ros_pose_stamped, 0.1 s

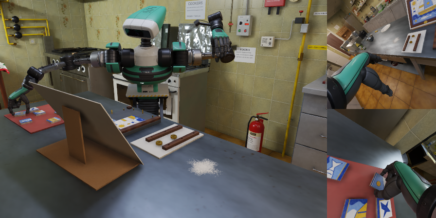R 390 -663 24, 2 -1 -100, 41 -91 2, 33, tips 14 13 124, 15 78 126, 7 44 74, -10 40 66, -21 39 60. L 378 367 307, 16 0 -99, -99 0 -16, 96, tips 15 12 123, 21 -106 124, 4 -106 125, -13 -107 122, -28 -104 102. Base. Camera 1627 68 468, -94 2 -34, 3 100 -1
right_pose: {position: {x: 0.3903, y: -0.6626, z: 0.0238}, orientation: {x: 0.978, y: 0.208, z: 0.007, w: 0.007}}
right_gripper: {position: 0.0333}
right_thumb: {thumb_x: 0.0144, thumb_y: 0.0126, thumb_z: 0.1243}
right_index: {index_x: 0.0154, index_y: 0.0778, index_z: 0.1256}
right_middle: {middle_x: 0.0065, middle_y: 0.0439, middle_z: 0.0742}
right_ring: {ring_x: -0.0101, ring_y: 0.0399, ring_z: 0.0659}
right_little: {little_x: -0.0212, little_y: 0.0386, little_z: 0.0597}
left_pose: {position: {x: 0.3781, y: 0.3671, z: 0.3069}, orientation: {x: -0.707, y: 0.703, z: -0.056, w: 0.056}}
left_gripper: {position: 0.0960}
left_thumb: {thumb_x: 0.0150, thumb_y: 0.0120, thumb_z: 0.1231}
left_index: {index_x: 0.0211, index_y: -0.1057, index_z: 0.1242}
left_middle: {middle_x: 0.0040, middle_y: -0.1062, middle_z: 0.1253}
left_ring: {ring_x: -0.0125, ring_y: -0.1069, ring_z: 0.1215}
left_little: {little_x: -0.0281, little_y: -0.1044, little_z: 0.1022}
base: {forward: 0.0000, left: 0.0000, turn_left: 0.000}

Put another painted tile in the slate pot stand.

right_pose: {position: {x: 0.3900, y: -0.6635, z: 0.0197}, orientation: {x: 0.978, y: 0.208, z: 0.006, w: 0.008}}
right_gripper: {position: 0.0170}
right_thumb: {thumb_x: 0.0153, thumb_y: 0.0173, thumb_z: 0.1243}
right_index: {index_x: 0.0153, index_y: 0.0719, index_z: 0.1252}
right_middle: {middle_x: 0.0066, middle_y: 0.0439, middle_z: 0.0743}
right_ring: {ring_x: -0.0101, ring_y: 0.0399, ring_z: 0.0660}
right_little: {little_x: -0.0205, little_y: 0.0386, little_z: 0.0591}
left_pose: {position: {x: 0.3792, y: 0.3658, z: 0.3070}, orientation: {x: -0.706, y: 0.703, z: -0.055, w: 0.056}}
base: {forward: -0.0001, left: -0.0002, turn_left: 0.000}
